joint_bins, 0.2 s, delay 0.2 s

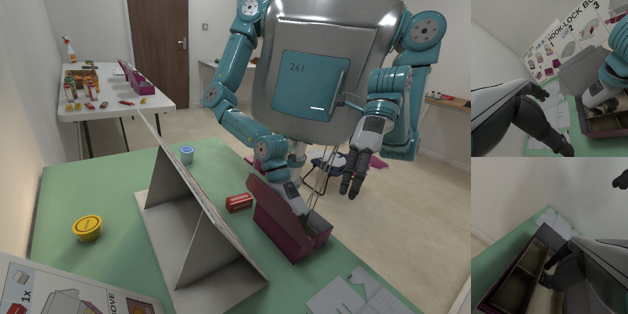R joints 36 8 -67 79 28 -46 10, 420 81 25, 1 7 -100, 61 79 6, 5, tips 15 32 124, 15 62 126, 7 44 72. L joints 12 15 -23 137 1 -100 21, 401 165 212, 9 5 -99, -99 11 -8, 96, tips 15 12 123, 21 -106 124, 4 -106 125. Torso joints 402. Base. Camera 860 74 465, -80 -31 -51, -42 90 10

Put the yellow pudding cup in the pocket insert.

130 131 130 138 129 120 130 15 128 128 128 128 128 128 128 128 128 128 128 128 128 128 128 128 255 128 128 128 128 128 128 128 128 128 128 128 128 128
